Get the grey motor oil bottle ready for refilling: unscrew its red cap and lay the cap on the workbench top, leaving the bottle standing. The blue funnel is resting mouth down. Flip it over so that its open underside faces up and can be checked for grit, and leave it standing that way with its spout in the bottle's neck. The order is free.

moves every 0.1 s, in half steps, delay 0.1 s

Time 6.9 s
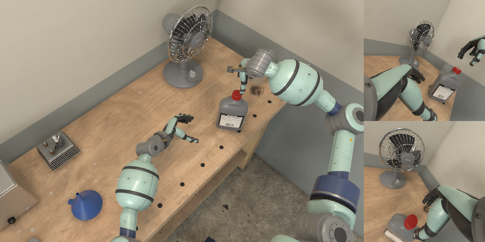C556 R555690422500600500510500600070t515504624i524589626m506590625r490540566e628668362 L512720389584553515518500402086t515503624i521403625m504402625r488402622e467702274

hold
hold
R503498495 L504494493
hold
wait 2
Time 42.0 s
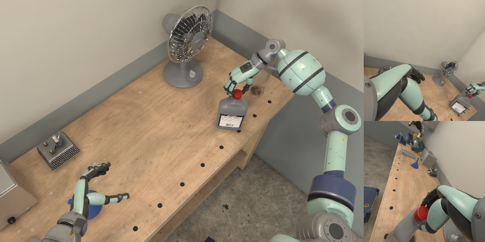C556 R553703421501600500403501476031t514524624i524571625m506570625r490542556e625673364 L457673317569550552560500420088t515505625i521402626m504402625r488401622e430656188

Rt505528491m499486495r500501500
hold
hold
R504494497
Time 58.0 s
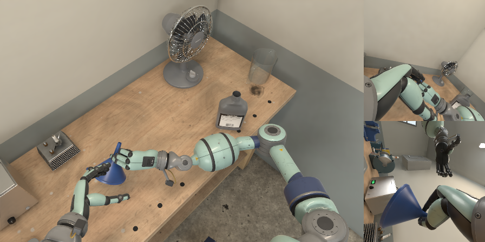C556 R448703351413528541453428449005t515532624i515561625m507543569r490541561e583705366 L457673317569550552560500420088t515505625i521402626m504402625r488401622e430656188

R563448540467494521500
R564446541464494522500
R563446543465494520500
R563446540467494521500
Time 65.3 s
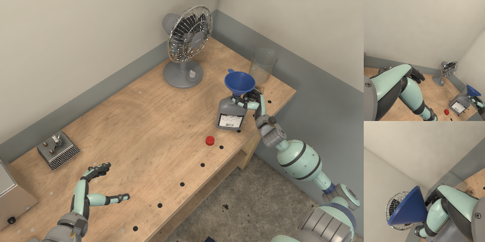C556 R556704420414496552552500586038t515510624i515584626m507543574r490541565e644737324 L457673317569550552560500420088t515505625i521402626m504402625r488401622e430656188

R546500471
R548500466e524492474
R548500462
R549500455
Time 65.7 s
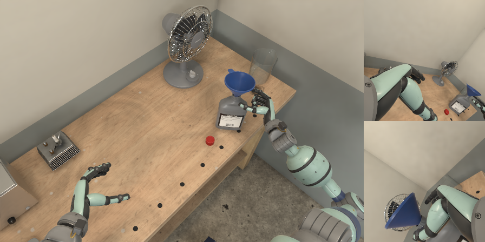C556 R565704415415496552552500586051t515501624i515592626m507543574r490540566e651736316 L457673317569550552560500420088t515505625i521402626m504402625r488401622e430656188

R551498447
R547498447
R540498451e520490465
R530498463e514490480
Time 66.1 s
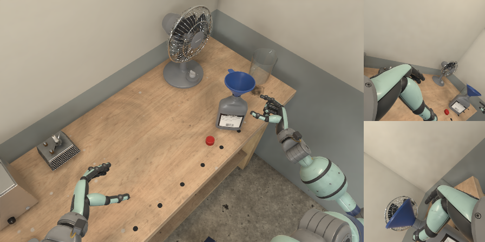C556 R575704405415496552552500585052t515501624i515592626m507543574r490540566e657735302 L457673317569550552560500420088t515505625i521402626m504402625r488401622e430656188

R522498475e505496494
R511498488e496502509
Re492504521
hold
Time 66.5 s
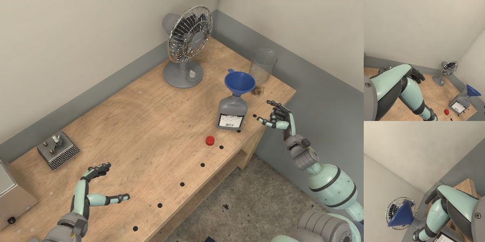C556 R579703399415496552552500585052t515501624i515592626m507543574r490540566e661732295 L457673317569550552560500420088t515505625i521402626m504402625r488401622e430656188

hold
hold
hold
hold
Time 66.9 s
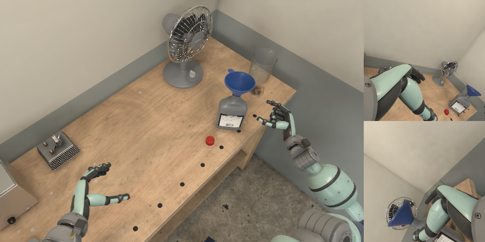C556 R579703399415496552552500585052t515501624i515592626m507543574r490540566e660732295 L457673317569550552560500420088t515505625i521402626m504402625r488401622e430656188

hold
hold
hold
hold
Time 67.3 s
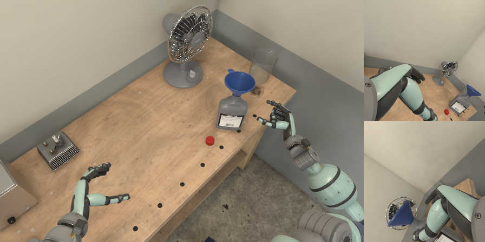C556 R579703399415496552552500585052t515501624i515592626m507543574r490540566e660732295 L457673317569550552560500420088t515505625i521402626m504402625r488401622e430656188

done
